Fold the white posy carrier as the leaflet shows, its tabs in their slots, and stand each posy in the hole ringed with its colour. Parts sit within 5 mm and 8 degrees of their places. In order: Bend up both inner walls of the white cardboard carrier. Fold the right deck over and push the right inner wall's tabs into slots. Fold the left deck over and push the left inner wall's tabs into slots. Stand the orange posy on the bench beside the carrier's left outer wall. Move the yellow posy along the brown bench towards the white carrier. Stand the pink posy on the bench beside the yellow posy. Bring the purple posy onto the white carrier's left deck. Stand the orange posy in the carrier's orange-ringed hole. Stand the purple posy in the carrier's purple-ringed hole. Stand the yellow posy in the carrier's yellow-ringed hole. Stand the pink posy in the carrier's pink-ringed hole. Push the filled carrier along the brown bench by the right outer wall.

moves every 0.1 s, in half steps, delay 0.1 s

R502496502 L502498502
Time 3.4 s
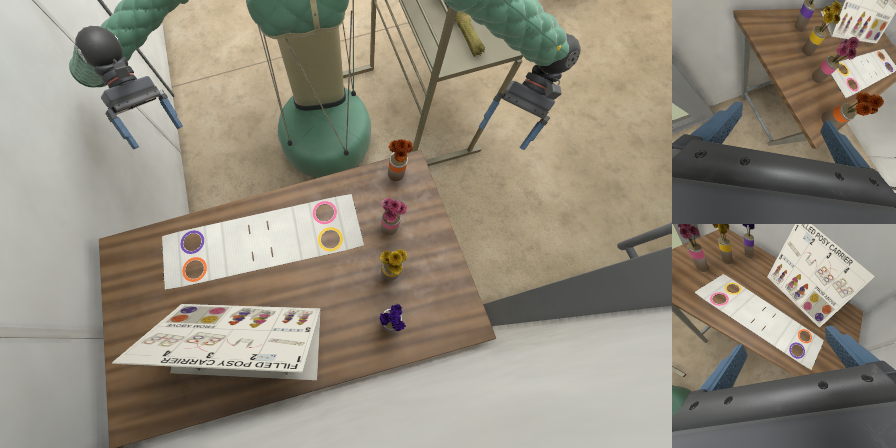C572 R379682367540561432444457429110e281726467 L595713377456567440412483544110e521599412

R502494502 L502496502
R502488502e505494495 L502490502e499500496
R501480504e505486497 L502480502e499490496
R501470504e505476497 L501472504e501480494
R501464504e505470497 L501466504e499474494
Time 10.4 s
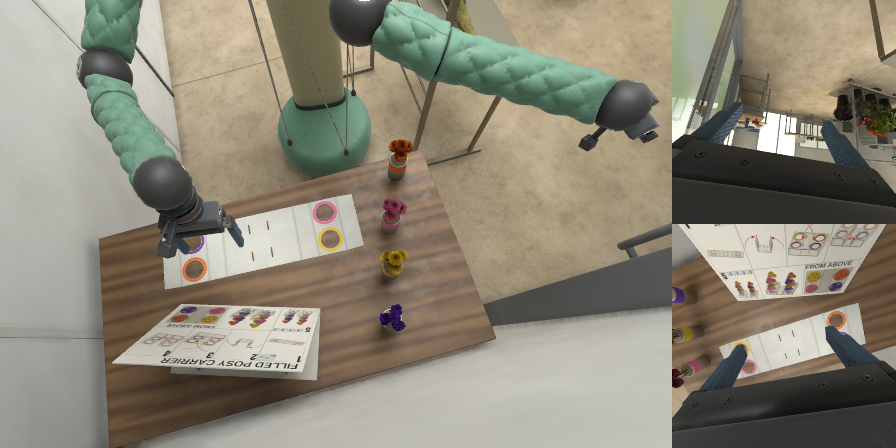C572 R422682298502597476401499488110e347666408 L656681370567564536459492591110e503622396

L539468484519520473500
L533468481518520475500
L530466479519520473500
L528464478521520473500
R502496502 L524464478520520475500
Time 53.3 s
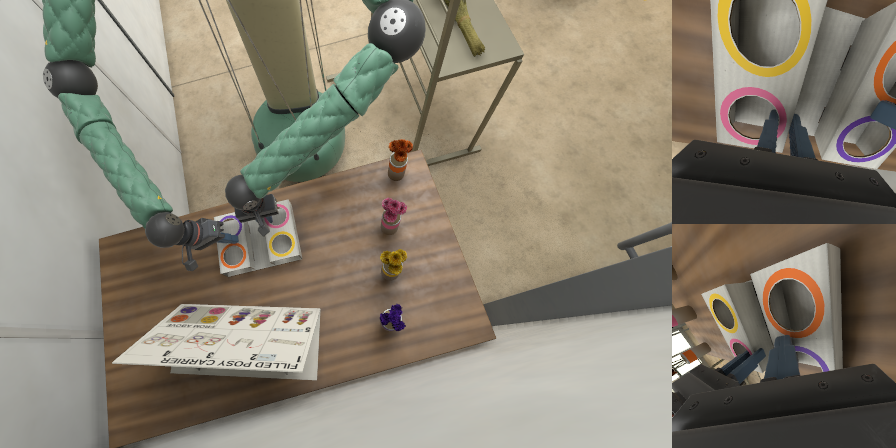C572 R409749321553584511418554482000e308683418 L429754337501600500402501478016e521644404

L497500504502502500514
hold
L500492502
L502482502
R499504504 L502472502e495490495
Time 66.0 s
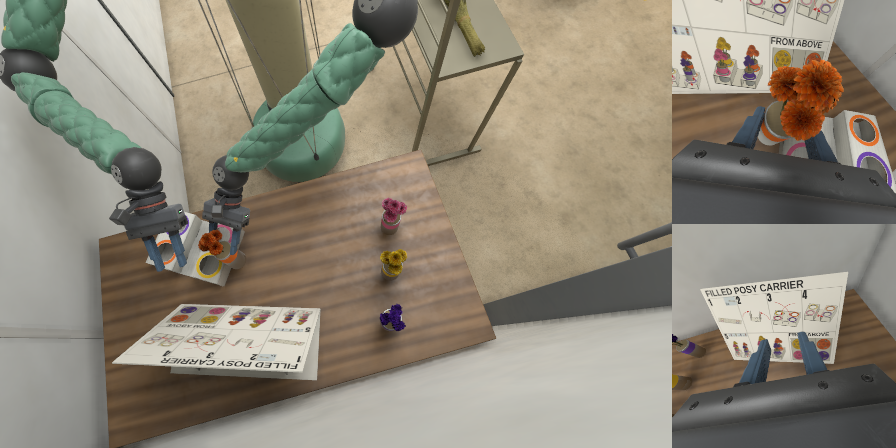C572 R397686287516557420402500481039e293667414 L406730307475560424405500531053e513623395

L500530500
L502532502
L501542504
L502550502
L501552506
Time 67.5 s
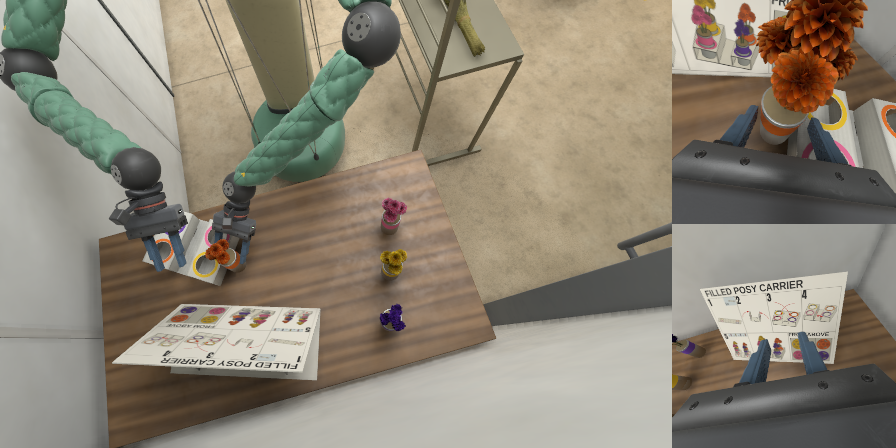C572 R397686287516557420402500481039e293667414 L405748306474559424405498531070e509639398

hold
L510496519e493490495
L519482539e511478495
L538460551501496496500
L557446556498490498500
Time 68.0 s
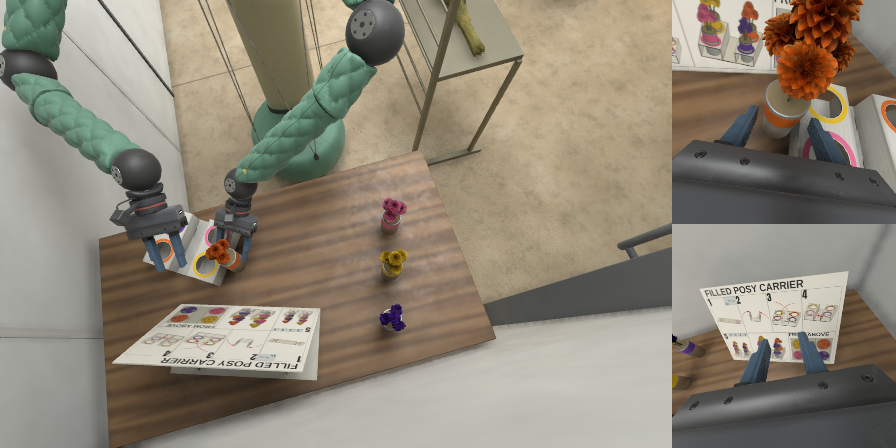C572 R397686287516558420402500481039e293667413 L407747310474560424405499531070e511637398

L573454540498480498500
L582470519498470498500
L587482501498464500500e521502509
L588492491498462500500
L584494487498462498500
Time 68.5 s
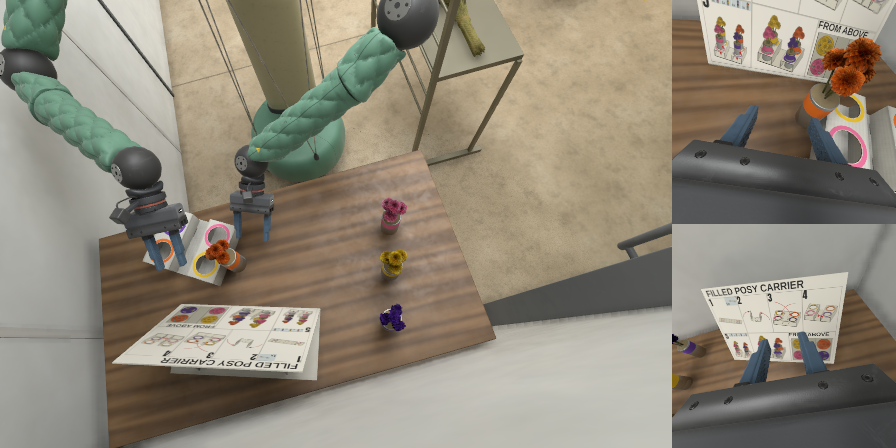C572 R398686288516557420402500481039e293667414 L427738318492559420400500510070e526631401

L586494489498464498500
L590494490498464500500
L588494492498464500503
L588494493498462500500e503510504
L586492491498462500503
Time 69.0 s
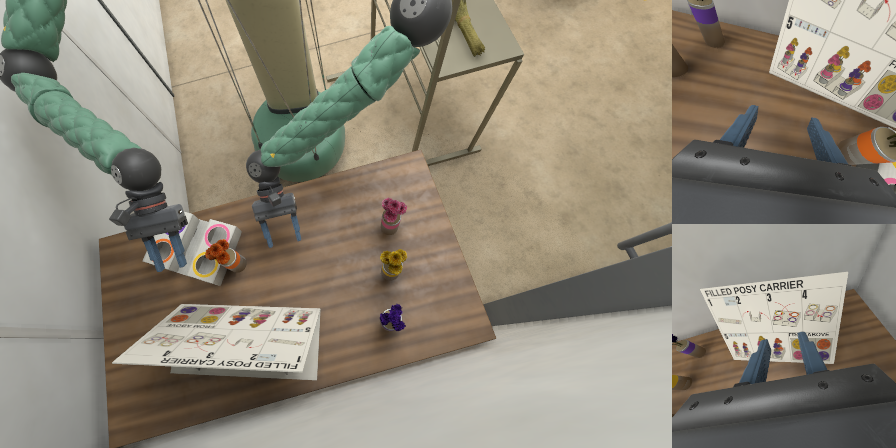C572 R397686287516557420402500481039e293667414 L451737314521558421403501475073e533633405

L588492490498462498500
L588496492498464498500
L586494491498464500500
L586494493498464500504e497514504
L583494495498464500500e492514501
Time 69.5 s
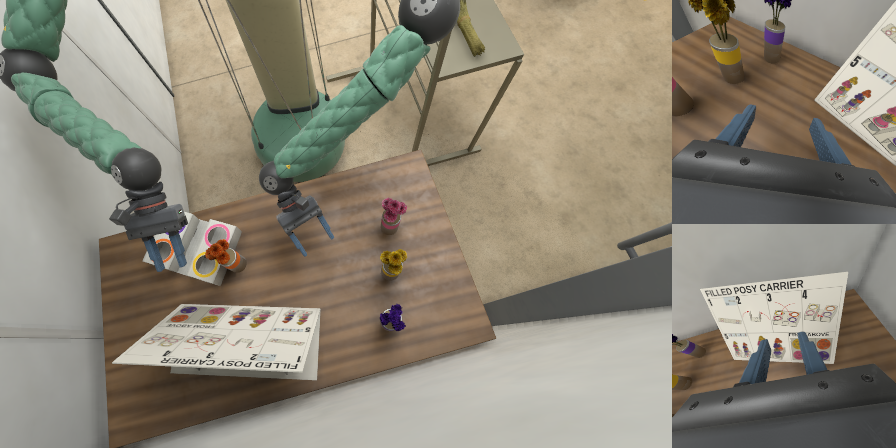C572 R397686287516557420402500481039e293667414 L474736311547557433418501443076e537635408

L583494495498464500500e492516501
L587494495498462498500
L584494493498464498500
L573492494498472500500
L563494496500482500500
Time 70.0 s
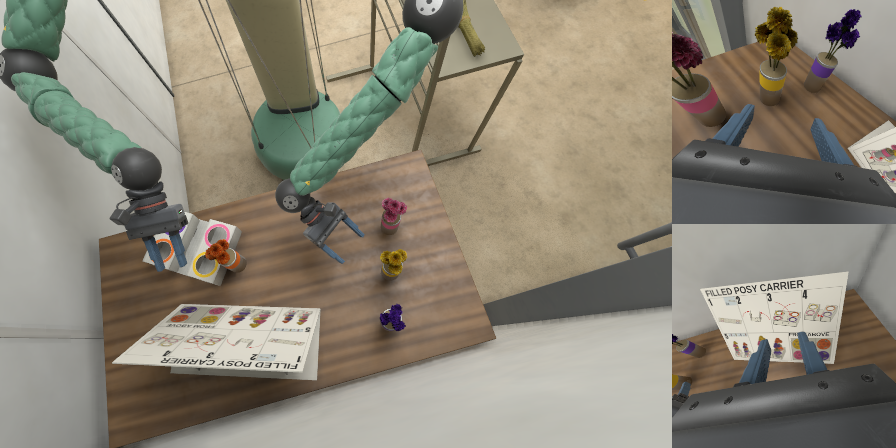C572 R398686287516557420402500481039e293667414 L497735308568556452442500419080e539637410

L547496496500492500500
L535496497
L518496500
hold
hold
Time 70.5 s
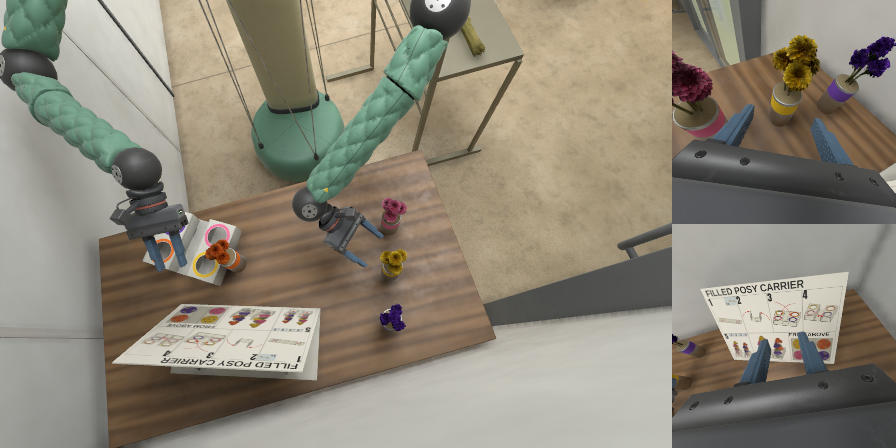C572 R398686287516557420402500481039e293667414 L509735307572556458449500414080e543637412

L500498502
hold
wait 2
L498496502
hold
hold
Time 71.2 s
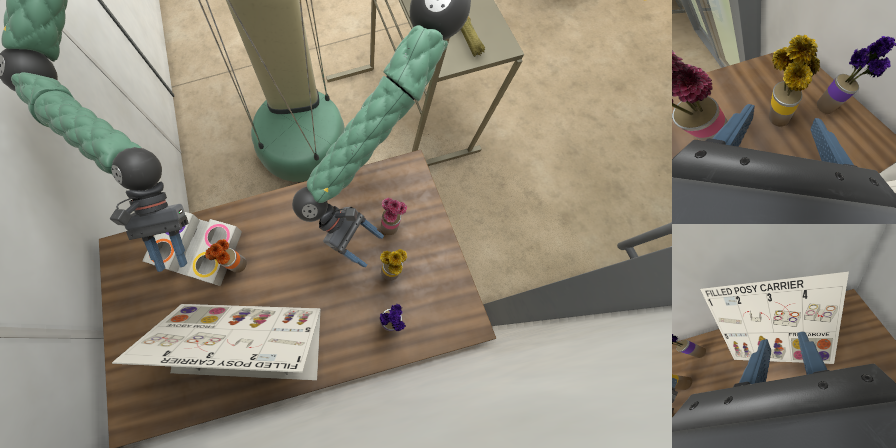C572 R398686287516557420402500481039e293667414 L509735307572556458449500414080e542637412

hold
L515508494e475512489
L533522482
L548532472
L555538467
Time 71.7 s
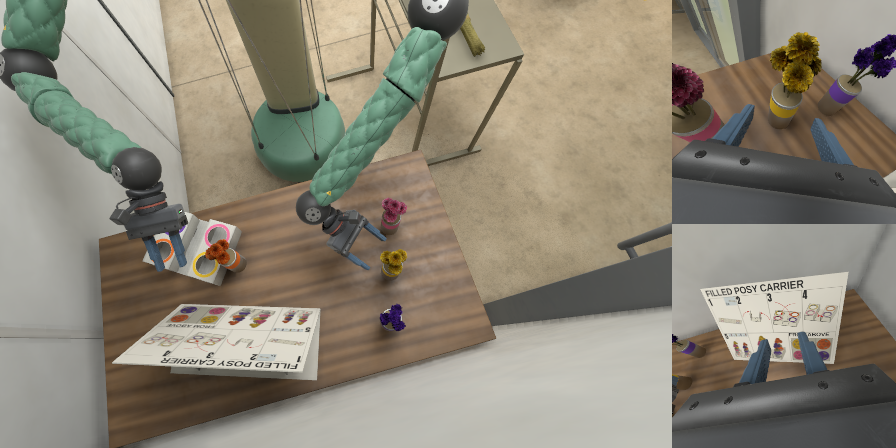C572 R398686287516557420402500481039e293667414 L512737305572555458449500414080e541638411

L548532470
L533522480
L519512490
L511506495
L506500499
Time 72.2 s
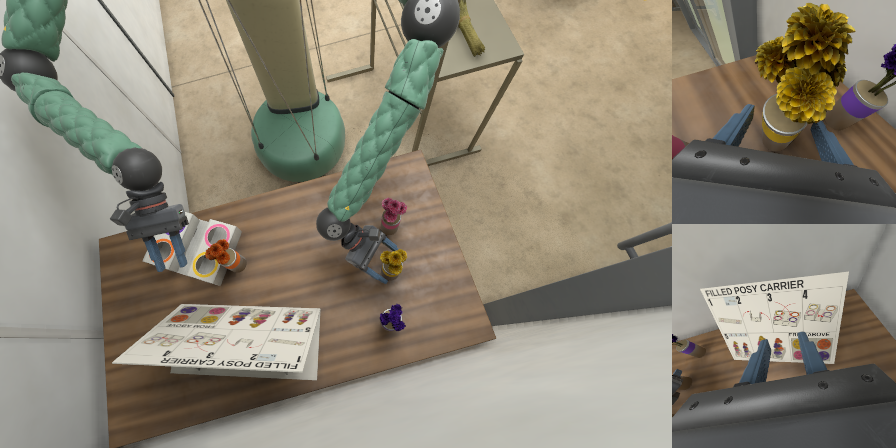C572 R398686287516557420402500481039e293667414 L523746297572556458449500414080e539643412

hold
L502496502500498500464
hold
hold
L500496502
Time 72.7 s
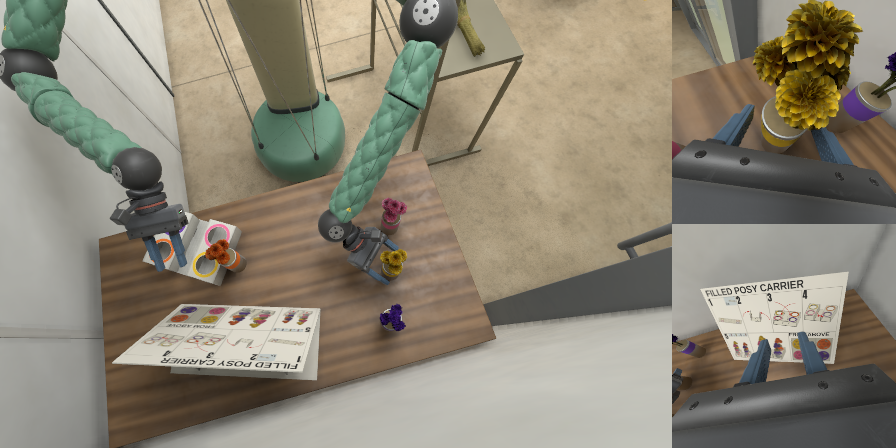C572 R398686287516557420402500481039e293667414 L524747297572556458450500414080e538643411

hold
hold
hold
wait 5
L500482502
L497470504498502500500
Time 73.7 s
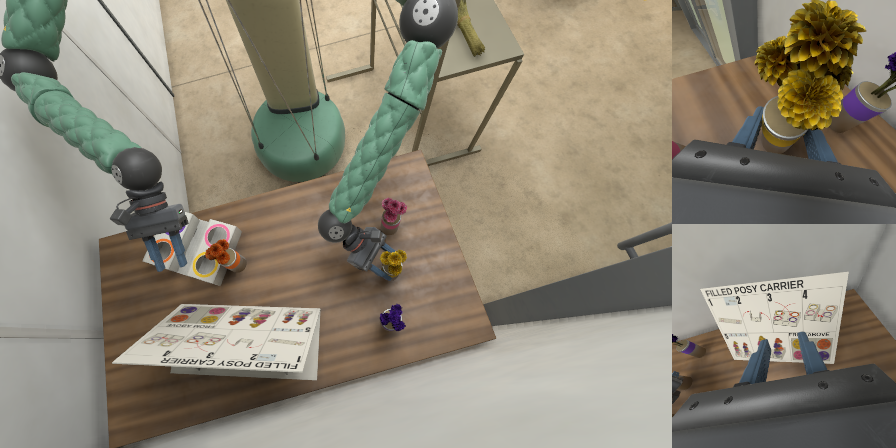C572 R398686287516557420402500481039e293667414 L524746297572556458450500414053e538643411

L485462506498510500500
L471458508500518500500e507478495
L450456512500528500500e511470495
L431456515500534500500
L421464520500538500500
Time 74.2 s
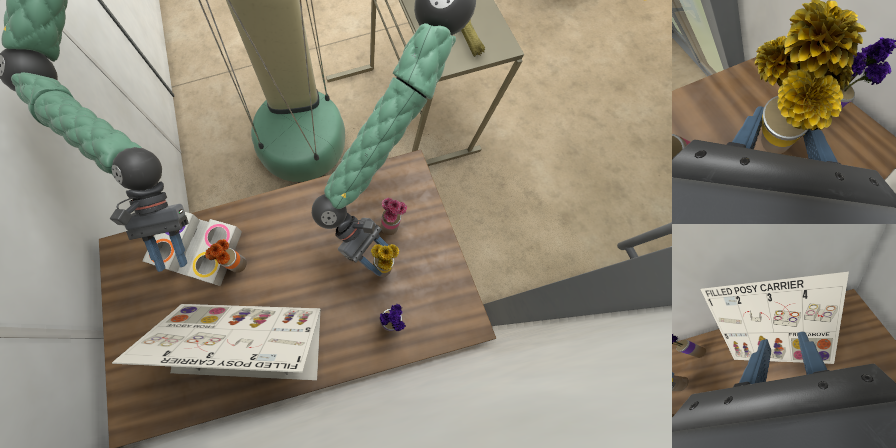C572 R398686287516557420402500481039e293667414 L516736299564555447436500423053e545635412

L419468519500538500500
L417476519500538500500
L415482521500538500500e495488493
L416488521500538500500e491488491
L412490523500538500500
